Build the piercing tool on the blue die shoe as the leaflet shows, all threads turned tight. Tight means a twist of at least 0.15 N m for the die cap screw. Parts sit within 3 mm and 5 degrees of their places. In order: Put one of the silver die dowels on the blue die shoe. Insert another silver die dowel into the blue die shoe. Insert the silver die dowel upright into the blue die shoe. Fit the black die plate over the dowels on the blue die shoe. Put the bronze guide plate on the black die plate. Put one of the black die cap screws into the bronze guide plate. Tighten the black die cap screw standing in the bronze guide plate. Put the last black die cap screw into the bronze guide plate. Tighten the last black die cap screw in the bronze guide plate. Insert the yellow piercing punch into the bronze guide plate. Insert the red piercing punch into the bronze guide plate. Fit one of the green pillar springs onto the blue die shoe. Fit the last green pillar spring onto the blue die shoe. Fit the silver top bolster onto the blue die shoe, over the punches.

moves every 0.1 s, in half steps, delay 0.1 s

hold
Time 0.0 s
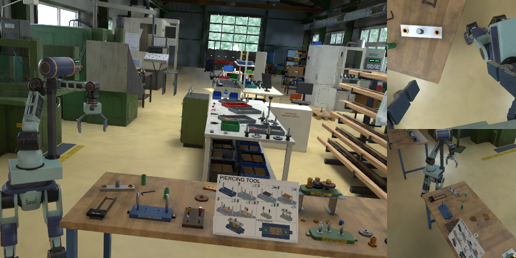C513 R353635768500600500413500450138e267573780

Re503508508
Re506518521
hold
Re504508511
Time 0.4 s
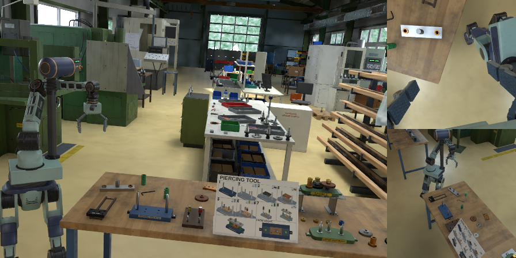C513 R354634768500600500413500450138e267575782

hold
hold
hold
B504497499
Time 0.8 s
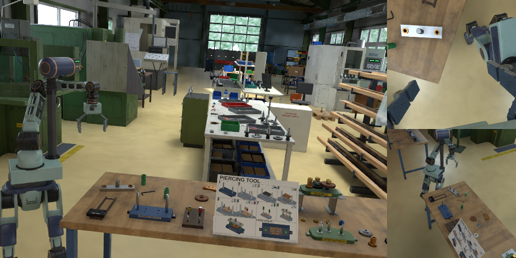C513 R353635768500600500413500450138e268576784

B514491496
B525483492
B534475488
B541470486
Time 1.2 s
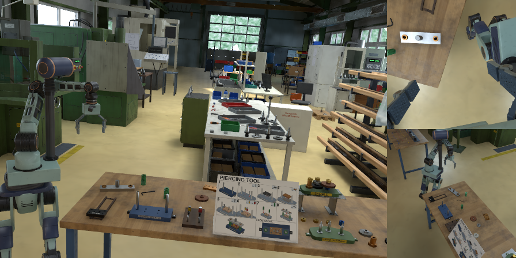C513 R354635758500600500412500452138e268576777

B545468486
B546468485
B542470486
B538473487
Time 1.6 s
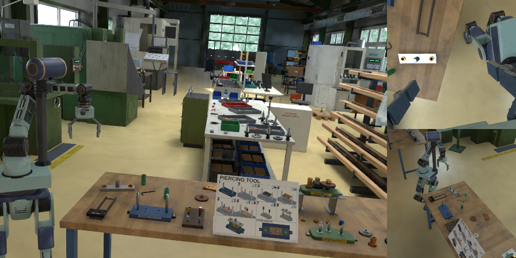C513 R352634730500600500410500456138e268576754

B530479490
B520486493
B509494497
B502498501
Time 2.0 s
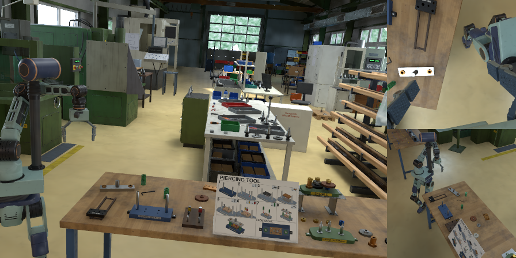C513 R351634714500600500409500458138e267576738

B501499506
B504497510
B508494514
B511492518
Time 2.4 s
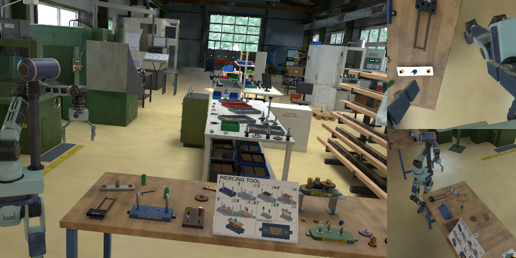C513 R350635715500600500410500456138e266576736

B513491522
B515489526
B517488531
B520486535
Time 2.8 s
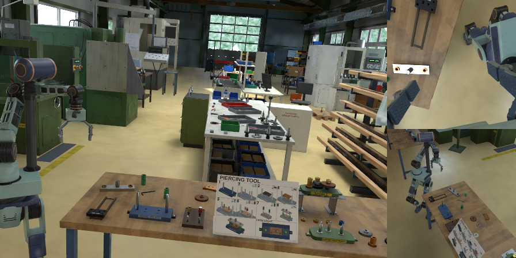C513 R346635713500600500413500450138e261576729

B522485539
B524483542
B526482547
B528481550
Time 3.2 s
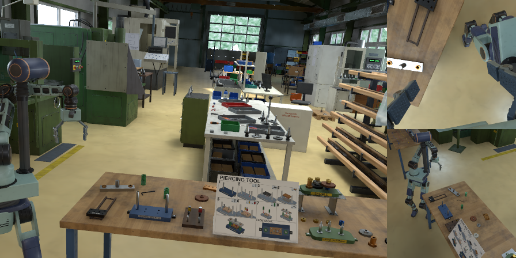C513 R340635711500600500420500440138e254576717

B530480554
B531479557
B533478560
B536476563
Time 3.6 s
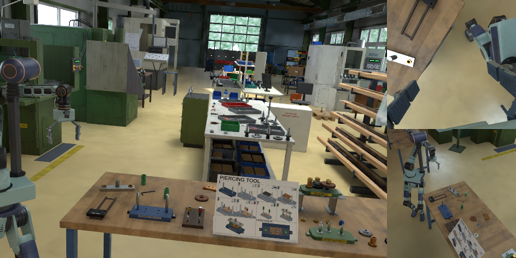C513 R332635706500600500431500427138e246576699

B537475565
B539474569
B540474571
B542473574
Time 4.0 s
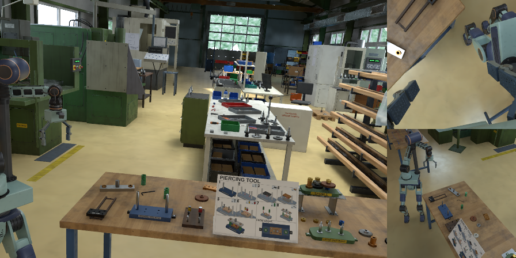C513 R324635699500600500448500415138e241576675

B543473575
B544472577
B545471579
B546470582
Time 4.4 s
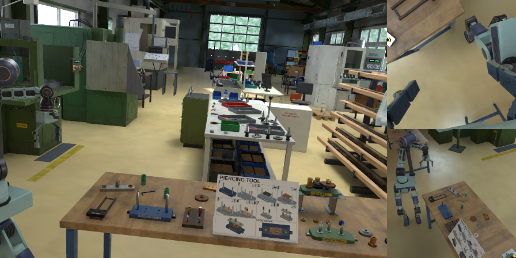C513 R316635689500600500469500405138e242576647

B547470583
B548469584
B549469585
B549469586
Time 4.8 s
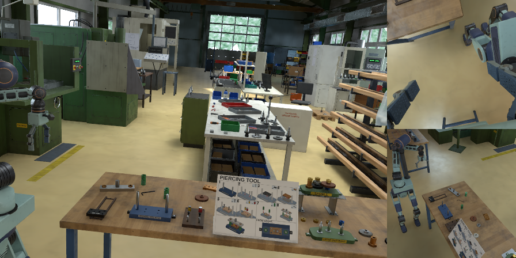C513 R311635676500600500494500400138e249576617

B550469588
B550469587
B549469586
B549468586
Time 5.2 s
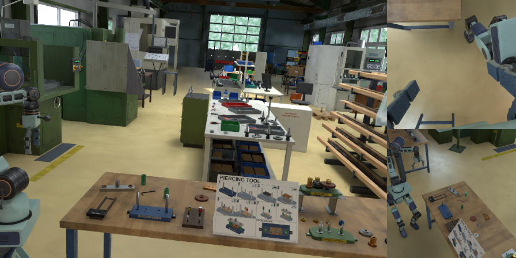C513 R309635662500600500520500402138e265576588

B549469585
B549469586
B548469585
B547469584
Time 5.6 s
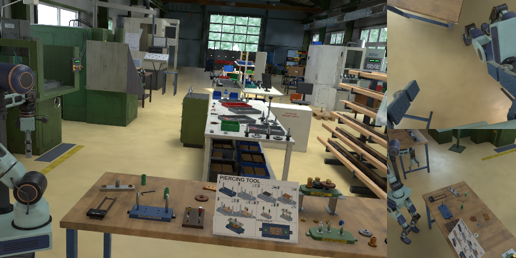C513 R311635648500600500545500411138e288576565

B548470583
B547470582
B546471580
B544471579
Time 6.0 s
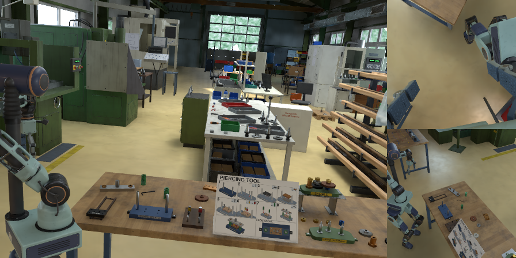C513 R316635635500600500566500425138e315576550

B544472578
B542473574
B541474571
B539474569
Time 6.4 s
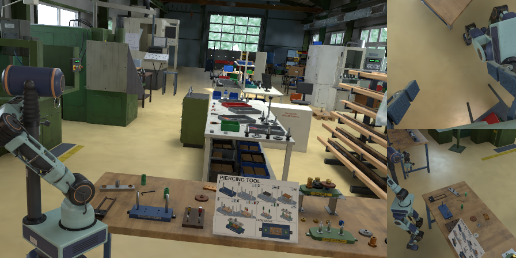C513 R324635625500600500582500442138e343576541

B538475567
B536476564
B534477561
B532478558
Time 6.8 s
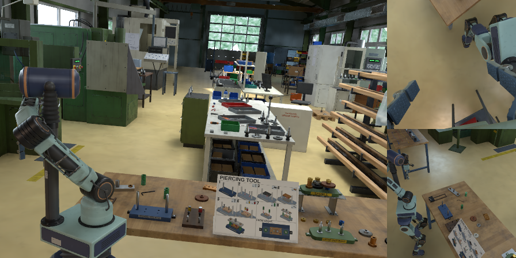C513 R332635618500600500592500460138e368576540

B530480554
B529481551
B526482547
B524483544
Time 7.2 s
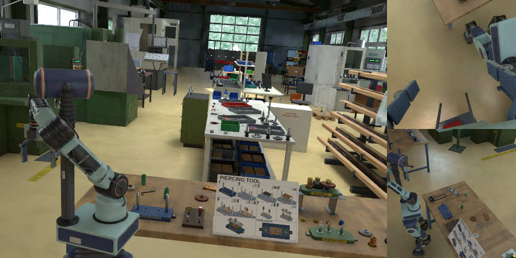C513 R339635614500600500597500475138e388576543

B522484540
B520486536
B518487533
B516489528
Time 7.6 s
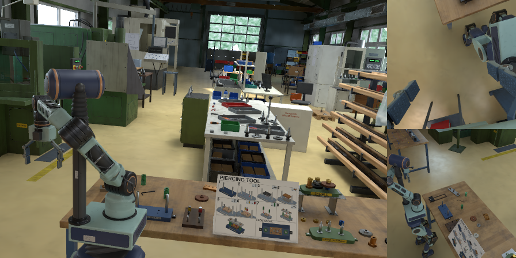C513 R345634611500600500599500487138e403576547

B514490524
B511492520
B508494516
B506496511
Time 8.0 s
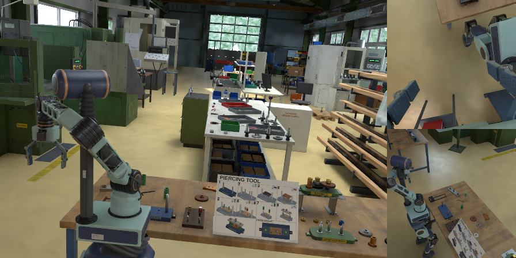C513 R349635610500600500600500494138e412576550

B504497507
hold
hold
hold
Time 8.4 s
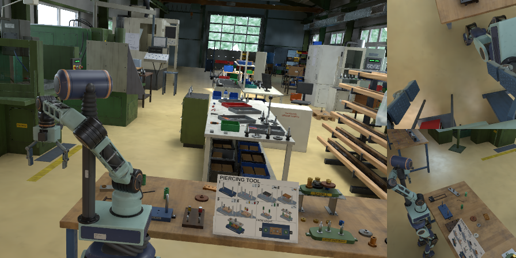C513 R350635610500600500600500496138e414576551

hold
hold
R491484496510496503492
R481468489522494504481
R477456480532492507500
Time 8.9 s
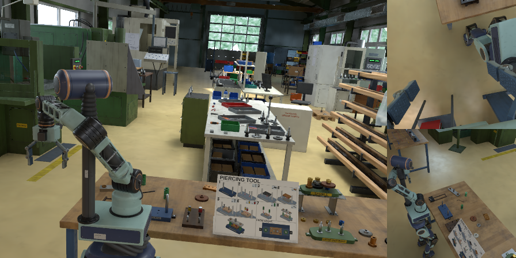C513 R349633610499600503600501497138e415577550

R474448476535490510475
R474440472535488510500
R474436467534488512488
R474432463535488515500
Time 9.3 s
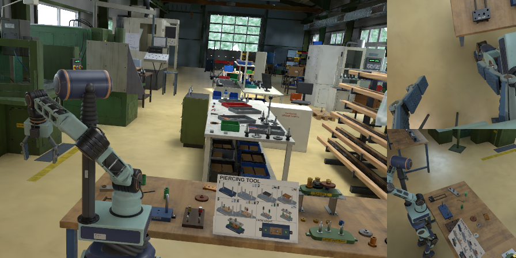C513 R344622605492596527600507505108e420584542

R476428457532488516482
R478422454532486516500e521534470
R478418454532486518482
R479412452531486519500
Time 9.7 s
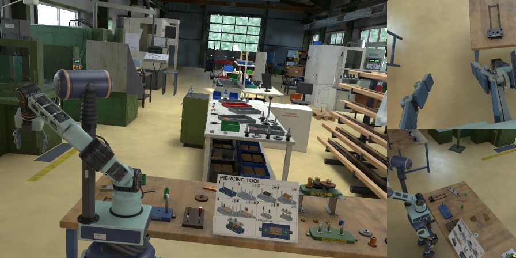C513 R338606596477584548597516518084e425592535

R482406451528486520483
R484400455525486521500
R486396460524486523484
R489394468521486521500
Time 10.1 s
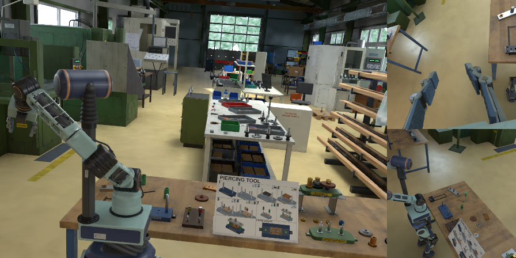C513 R334586585460568561591525532062e429595532

R493390474518488522484
R496388485518490522500
R501388489518490522486
R506388496515490520500
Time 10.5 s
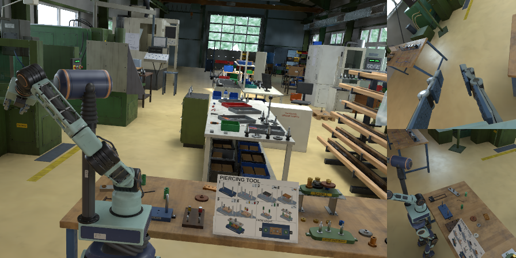C513 R333562579444550566583534545040e431592533

R513388502513492520495
R522392510514494518500
R529392514514496518500
R540396519511498519500
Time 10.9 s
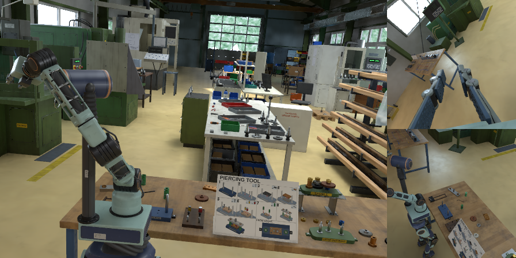C513 R335537578434535566575540553030e432585538

R548402525509500518500
R556408532508502515500
R564418533507502512500
R576430537506504512500
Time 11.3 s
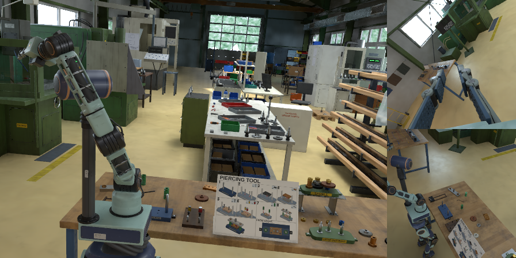C513 R346515583430522568569545557030e434578544

R585442539502506510500
R592456540499508506500
R597466543497510505500
R599478544496510505500
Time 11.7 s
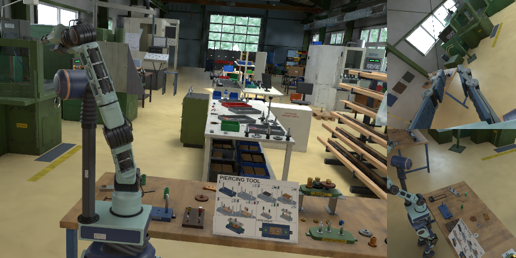C513 R364502592431516571568549555030e441573549

R600492546492510503500
R600502551488510501500
R598508554487508500500
R595514557485508499500
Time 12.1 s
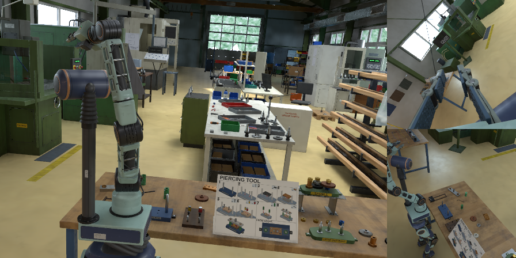C513 R386499602435518574570554548030e449572552

R593520561483508498500
R589526563482508496500
R586532566480508495500
R580536568479508497500
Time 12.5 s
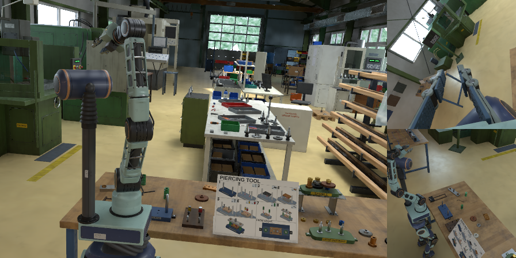C513 R406503616439528574572558538030e458570557

R577538571479508497500
R572540573480508495500
R570546576478508494500
R566548579477508493500
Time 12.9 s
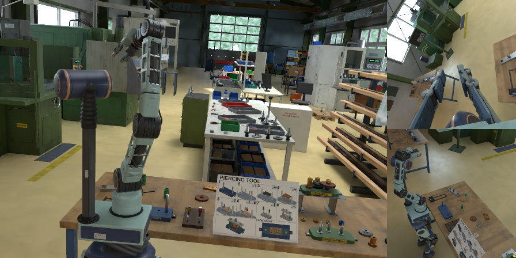C513 R423510631443540572575561525030e464568563

R561550581477510493500
R556552583477510493500
R554552582478510491500
R552556581478512490500
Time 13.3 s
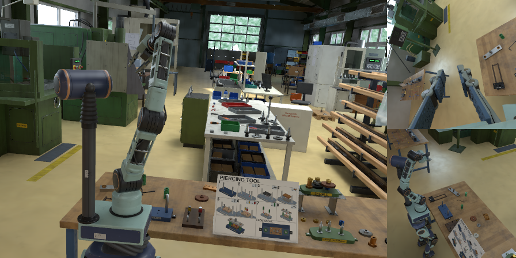C513 R437521649449555566579561510030e466564571

R552560581477512489500
R550562580477512487500
R550562580478514485500
R550564575477516482500
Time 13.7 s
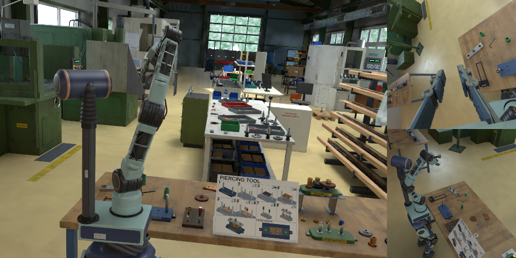C513 R448534667459570559584555494030e465559581

R550566571477516480500
R555568569477516478500
R559568566476516475500
R559562557477516473500
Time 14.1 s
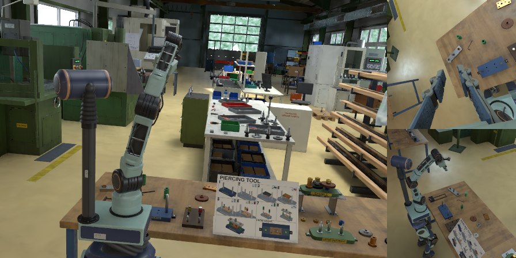C513 R460549683475584549589540476030e459555593

R560558551476516471500
R562556546476514471500
R567554541476514471500
R573552538474512472500
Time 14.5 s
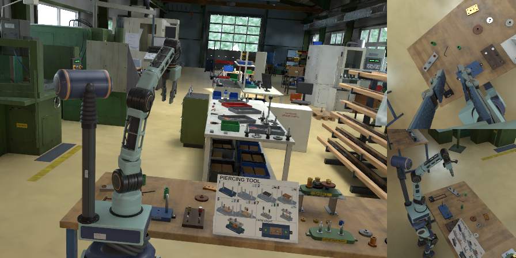C513 R473562695498594534591516462030e448552609

R577552533473508473500
R583558531475502479500
R591562524474500485500
R593566514477498493500
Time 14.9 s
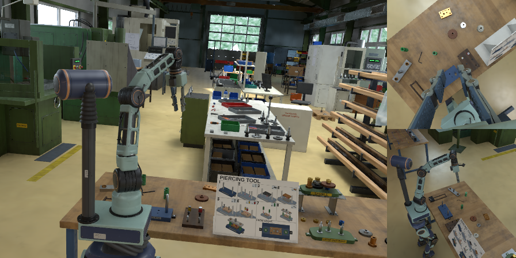C513 R489575703517598514589491456030e437554631

R589568510482496500500
R590568497487494505500
R588566489489494508500e544530550
R585566481493494510500
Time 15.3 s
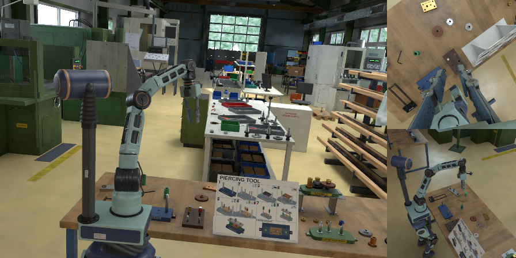C513 R509589705517599500591484460030e442560649

R585566472496494513500
R584564461500494513500
R581562453504494515500
R572558444506492514500
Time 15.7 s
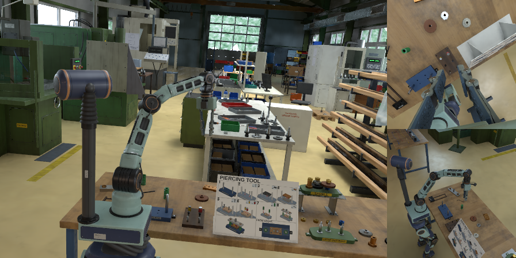C513 R528604699507600497593492465030e455566655

R568556433510492512500
R557550423514492509500
R548548414514490507500e520488468
R536546408517488502500e504480460
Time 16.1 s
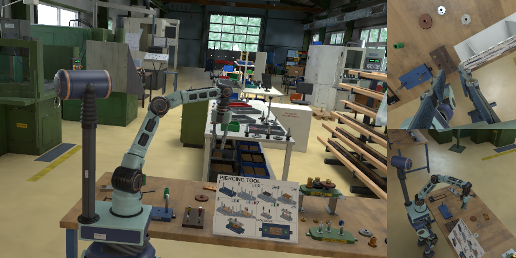C513 R543617685497600504596504471030e465566651

R520544403519486498500
R497538401519484494500
R481538406516482490500
R471534426512482488500
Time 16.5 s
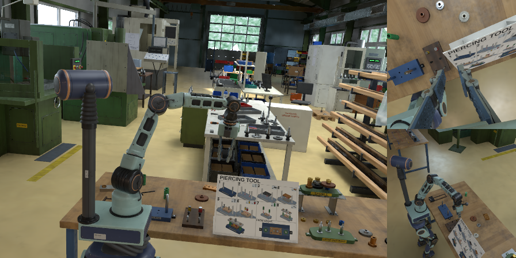C513 R548626664497598518598507482030e463560639

R471528446507484490500
R481516471501492494500
R495506493499498497500
hold
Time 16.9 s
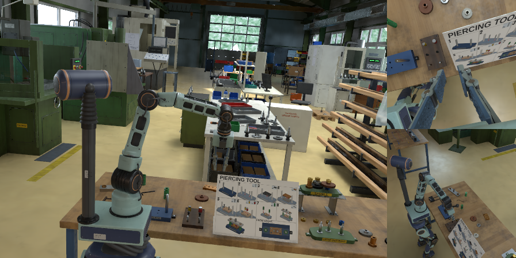C513 R542632652501597525600500492030e455554626

hold
hold
hold
R479498507497504501500
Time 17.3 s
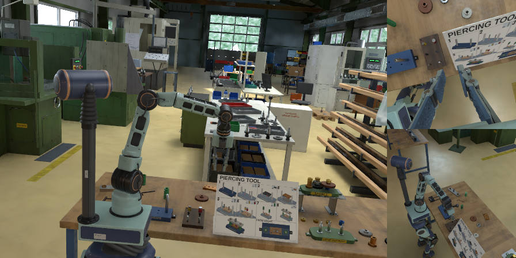C513 R543632652502597524600500493030e455554626

R455500514496508503500
R435522520495512502500
R428552525494516504500
R430572526493518505500
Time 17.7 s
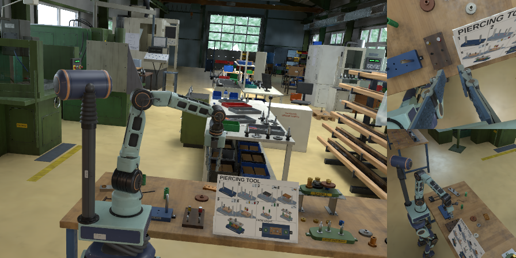C513 R532636655502598521599501486030e449552618

R437580525491520505500
R443586521489522504500
R450590516489522504500
R457596515491522505500
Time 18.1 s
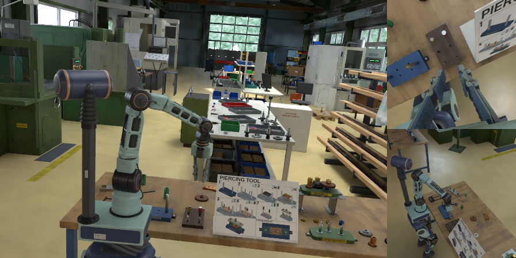C513 R518654660501599514595503470030e446552612

R465596512492522503500
R471600510490522502500
R476602508490520502500
R482602505492518503500e518526600
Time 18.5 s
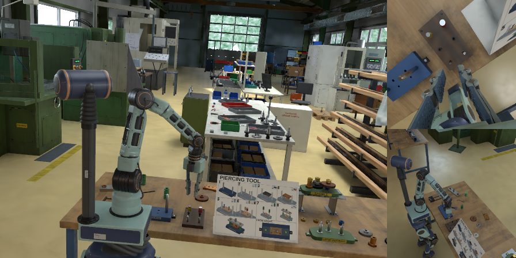C513 R511676663501600506589502455030e448553624

R488598503493516501500
R495582502496512500500
R498564499498510499500
R499534497
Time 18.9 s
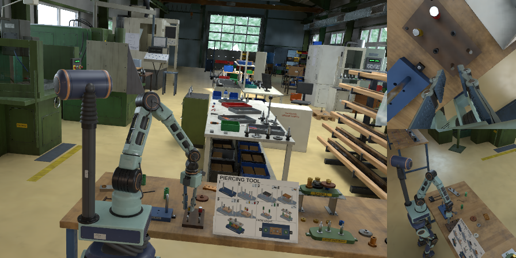C513 R509696663500600501583500445030e452560644

hold
R500498500500500500500
hold
R501500503
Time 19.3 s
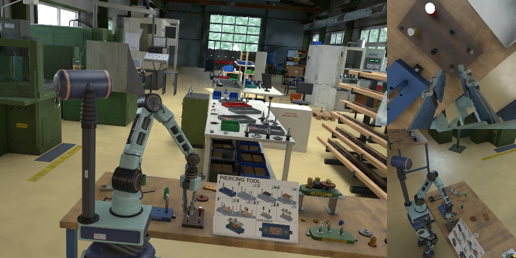C513 R509699663500600500583500444030e454561647

R500502500
R499508497
R498518495500500500492
R500532496
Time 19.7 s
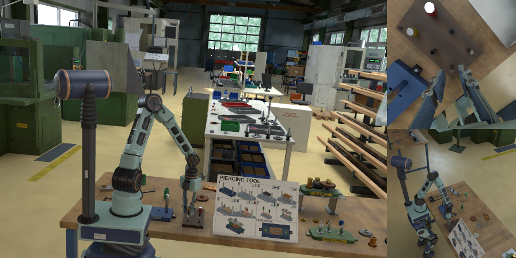C513 R509700663500600500582500443030e455562648

R499540497
R500530500
R500514500
R500504500502500501500
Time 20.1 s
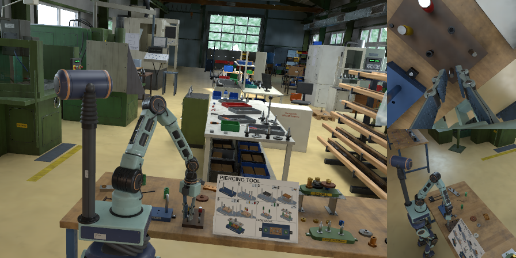C513 R509707663500600500583500444022e459565652

hold
hold
R499500502500500500478
hold
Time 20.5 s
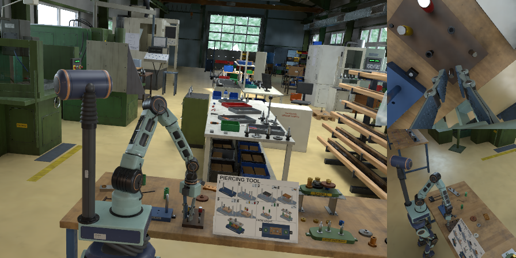C513 R509707663500600501582501443022e460565652

R500500500
hold
hold
hold
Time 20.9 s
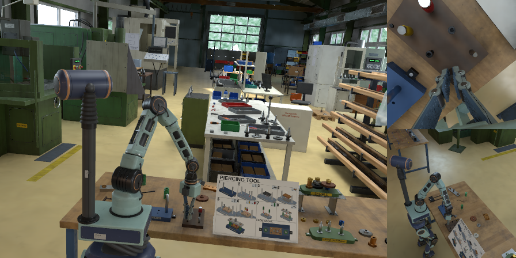C513 R509707663500600501582501443009e460565652

hold
hold
R500482500
R497462501
R484442501
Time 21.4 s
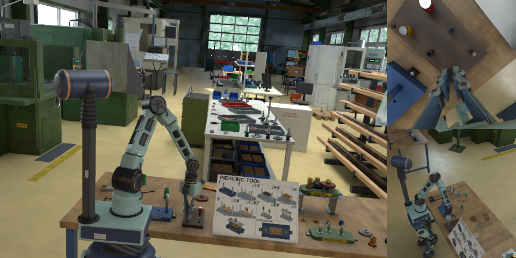C513 R509704663500600501582501443008e459564651

R465430503
R438434508
R413446514498500499500
R401466521
